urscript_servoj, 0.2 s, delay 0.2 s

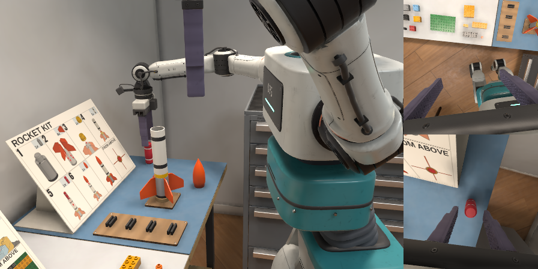R joints 87 64 -93 65 -89 85 10, 505 -524 97, 0 0 -100, -16 -99 0, 56. L joints 144 39 -90 99 -40 113 -109, 301 168 472, 0 0 -100, 0 -100 0, 128. Torso joints 347. Base. Camera 292 736 590, 0 -93 -35, -100 1 -3
servoj([1.5208, 1.1095, -1.6150, 1.1270, -1.5513, 1.4814, 0.1731]) # right
rq_move(143) # right
servoj([2.5084, 0.6726, -1.5762, 1.7203, -0.7058, 1.9804, -1.9027]) # left
rq_move(0) # left
set_torso([0.347])
set_base([0.000, 0.000, 0.0000])

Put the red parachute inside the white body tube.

servoj([1.5001, 1.1048, -1.6168, 1.1203, -1.5505, 1.4572, 0.1714]) # right
set_base([0.000, 0.000, -0.0003])
